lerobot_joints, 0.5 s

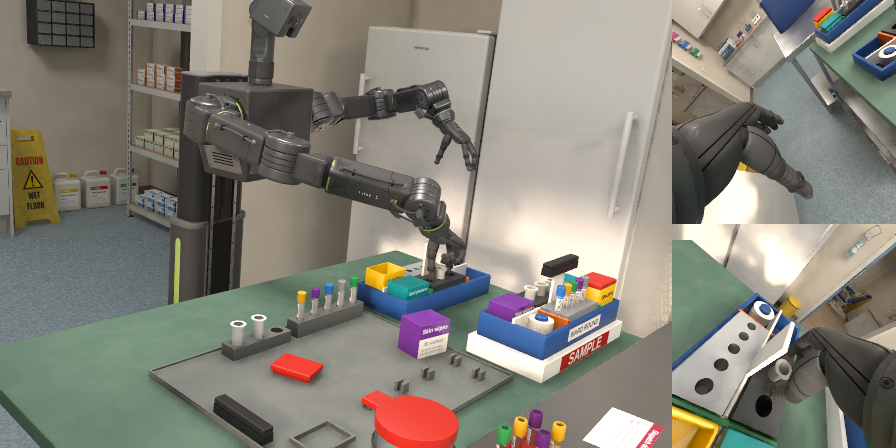R joints 84 19 -96 48 125 -57 -59, 650 -68 72, 0 4 -100, 27 96 3, 22, tips 13 16 104, 13 63 106, 5 36 62, -8 34 55, -18 33 49. L joints 128 87 -113 123 78 -72 38, 456 359 229, 0 0 -100, -100 0 0, 81, tips 13 10 103, 18 -89 104, 3 -90 105, -11 -90 102, -24 -88 86. Torso joints 726. Base. Camera 1240 -1399 552, -53 81 -27, 82 57 9
{"right_j1.pos": 84.4, "right_j2.pos": 19.1, "right_j3.pos": -96.1, "right_j4.pos": 47.5, "right_j5.pos": 124.9, "right_j6.pos": -56.5, "right_j7.pos": -58.7, "right_grip.pos": 27, "right_thumb_x.pos": 12.7, "right_thumb_y.pos": 15.6, "right_thumb_z.pos": 104.4, "right_index_x.pos": 12.9, "right_index_y.pos": 63.0, "right_index_z.pos": 105.6, "right_middle_x.pos": 5.2, "right_middle_y.pos": 36.4, "right_middle_z.pos": 62.0, "right_ring_x.pos": -8.4, "right_ring_y.pos": 33.8, "right_ring_z.pos": 55.5, "right_little_x.pos": -18.3, "right_little_y.pos": 33.1, "right_little_z.pos": 48.8, "left_j1.pos": 128.3, "left_j2.pos": 87.2, "left_j3.pos": -113.1, "left_j4.pos": 122.7, "left_j5.pos": 77.9, "left_j6.pos": -71.7, "left_j7.pos": 37.5, "left_grip.pos": 100, "left_thumb_x.pos": 12.6, "left_thumb_y.pos": 10.4, "left_thumb_z.pos": 103.3, "left_index_x.pos": 17.7, "left_index_y.pos": -89.1, "left_index_z.pos": 104.2, "left_middle_x.pos": 3.4, "left_middle_y.pos": -89.6, "left_middle_z.pos": 105.2, "left_ring_x.pos": -10.5, "left_ring_y.pos": -90.1, "left_ring_z.pos": 102.1, "left_little_x.pos": -23.7, "left_little_y.pos": -87.9, "left_little_z.pos": 85.7, "t1.pos": 726.3, "forward.pos": 0.0, "left.pos": 0.0, "turn_left.pos": 0.0}

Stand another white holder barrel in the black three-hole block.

{"right_j1.pos": 89.9, "right_j2.pos": 23.3, "right_j3.pos": -98.5, "right_j4.pos": 54.0, "right_j5.pos": 126.0, "right_j6.pos": -56.8, "right_j7.pos": -53.4, "right_grip.pos": 32, "right_thumb_x.pos": 12.7, "right_thumb_y.pos": 12.6, "right_thumb_z.pos": 104.4, "right_index_x.pos": 12.9, "right_index_y.pos": 66.0, "right_index_z.pos": 105.6, "right_middle_x.pos": 5.2, "right_middle_y.pos": 37.0, "right_middle_z.pos": 61.3, "right_ring_x.pos": -8.4, "right_ring_y.pos": 33.8, "right_ring_z.pos": 55.7, "right_little_x.pos": -17.3, "right_little_y.pos": 33.0, "right_little_z.pos": 49.9, "left_j1.pos": 128.3, "left_j2.pos": 87.3, "left_j3.pos": -113.1, "left_j4.pos": 122.8, "left_j5.pos": 77.8, "left_j6.pos": -71.7, "left_j7.pos": 37.6, "left_grip.pos": 100, "left_thumb_x.pos": 12.6, "left_thumb_y.pos": 10.4, "left_thumb_z.pos": 103.3, "left_index_x.pos": 17.7, "left_index_y.pos": -89.1, "left_index_z.pos": 104.2, "left_middle_x.pos": 3.4, "left_middle_y.pos": -89.6, "left_middle_z.pos": 105.2, "left_ring_x.pos": -10.5, "left_ring_y.pos": -90.1, "left_ring_z.pos": 102.1, "left_little_x.pos": -23.7, "left_little_y.pos": -87.9, "left_little_z.pos": 85.7, "t1.pos": 726.6, "forward.pos": 0.0, "left.pos": 0.0, "turn_left.pos": 0.0}
